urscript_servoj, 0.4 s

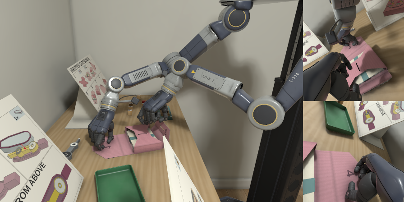R joints 26 50 -60 40 74 -50 -55, 626 -168 -3, 0 0 -100, 65 76 0, 14, tips 17 26 106, 17 67 107, 6 43 75, -10 40 67, -22 39 60. L joints -43 33 -16 72 -18 -84 55, 440 -149 72, -8 0 -100, -100 3 8, 25, tips 16 -19 108, 16 -75 109, 6 -44 74, -10 -40 66, -21 -39 59. Torso joints 643. Base. Camera 702 508 430, -33 -88 -35, -94 35 2
servoj([0.4565, 0.8759, -1.0528, 0.7057, 1.2868, -0.8772, -0.9524]) # right
rq_move(217) # right
set_thumb([0.017, 0.026, 0.106]) # right
set_index([0.017, 0.067, 0.107]) # right
set_middle([0.006, 0.043, 0.075]) # right
set_ring([-0.010, 0.040, 0.067]) # right
set_little([-0.022, 0.039, 0.060]) # right
servoj([-0.7455, 0.5706, -0.2740, 1.2497, -0.3186, -1.4710, 0.9555]) # left
rq_move(189) # left
set_thumb([0.016, -0.019, 0.108]) # left
set_index([0.016, -0.075, 0.109]) # left
set_middle([0.006, -0.044, 0.074]) # left
set_ring([-0.010, -0.040, 0.066]) # left
set_little([-0.021, -0.039, 0.059]) # left
set_torso([0.643])
set_base([0.000, 0.000, 0.0000])

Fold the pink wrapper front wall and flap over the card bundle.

servoj([0.4542, 0.8731, -1.0549, 0.6994, 1.2854, -0.8776, -0.9547]) # right
rq_move(215) # right
set_thumb([0.017, 0.027, 0.107]) # right
set_index([0.016, 0.069, 0.109]) # right
set_ring([-0.010, 0.041, 0.066]) # right
set_little([-0.021, 0.039, 0.060]) # right
servoj([-0.7230, 0.4630, -0.3129, 1.4642, -0.3451, -1.4860, 0.8542]) # left
rq_move(115) # left
set_thumb([0.015, -0.001, 0.124]) # left
set_index([0.015, -0.093, 0.125]) # left
set_little([-0.021, -0.040, 0.059]) # left
